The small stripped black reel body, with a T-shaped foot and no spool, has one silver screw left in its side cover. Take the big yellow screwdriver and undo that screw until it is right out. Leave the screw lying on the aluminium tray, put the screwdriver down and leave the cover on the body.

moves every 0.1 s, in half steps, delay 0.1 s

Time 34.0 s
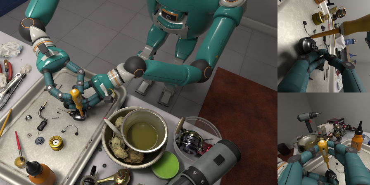C554 R465618333563524426422516439017t500482645i512514646m488517646e450588448 L459649344416539461453412512000t500508645i512499645m488499646e574651389

hold
hold
hold
R500498500
R500492500502502499500
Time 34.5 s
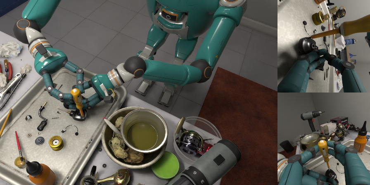C554 R466618334565524428425516436017t500482645i512514646m488517646e452592445 L459649344416539461454412512000t500508645i512499645m488499646e574651389

R500492500500514500500t500521490i500485493m500483493
R501494502500528500500t500516493i500488495m500486495
R502496504500536500500t500518493
R504498503500538500500t500520491i500486494m500484493
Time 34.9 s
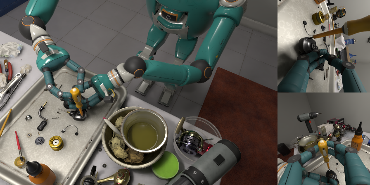C554 R466617334557525422418516445017t500481645i512514646m488517646e449585450 L459649344416539461453412512000t500508645i512499645m488499646e574651389

R505500502500536500500t500516494i500488496m500486495
R505502502500536500500
R505504502500534500500
R503504501501528502500t500517493i500488495
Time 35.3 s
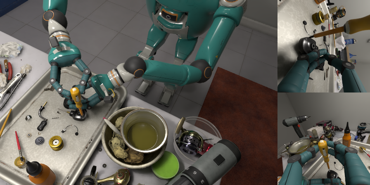C554 R466617334534524409406516470018t500481645i512515646m488517646e442583459 L459649344416539461454412512000t500508645i512499645m488499646e574651389

R501502502501528502500e475568509 Le503502501
R504500500500532500500
R502498499499536498500t500519492i500487494m500485494
R504498498500538500500t500520491i500486494m500484493
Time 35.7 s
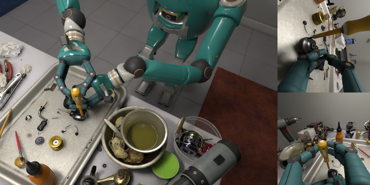C554 R467617334512525404402516492018t500481645i512514646m488517646e436597461 L459649344416539461453412512000t500508645i512499645m488499646e574651389

R504498500498538501500t500517493i500488495m500486495
R506500499498538501500t500518492i500487495m500485494
R506500499500538500500t500517493i500488495m500486495e530504463
R506500499500538500500
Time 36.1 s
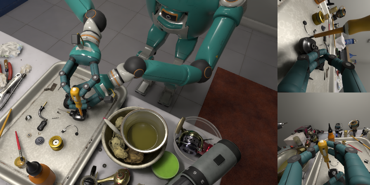C554 R467617334484524404403516520018t500481645i512514646m488517646e439603455 L459649344416539461453412512000t500508645i512499645m488499646e574651389

R506500499500538500500
R508502498500536500500
R506502499500534500500t500520491i500486494m500484493e548492458
R504504498500526500500t500517494i500488496m500486495 Le497506506
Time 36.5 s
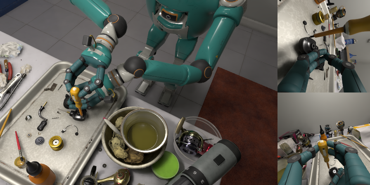C554 R468617335459525412413516546018t500481645i512515646m488517646e448603446 L459649344416539461453412512000t500508645i512500645m488499646e574651389

R504504498500516500500t500517493i500488495
R502506499500508500500
R500506500e508492493
R499508498e504486498
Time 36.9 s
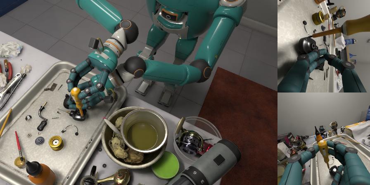C554 R468618335447524419420516557018t500481645i512515646m488517646e454603441 L459649344416539461454412512000t500508645i512499645m488499646e573651390

R497506499500496500500e496486505
R496506500502480499500e473492522
R494502501502466499500
R490502503500462500500
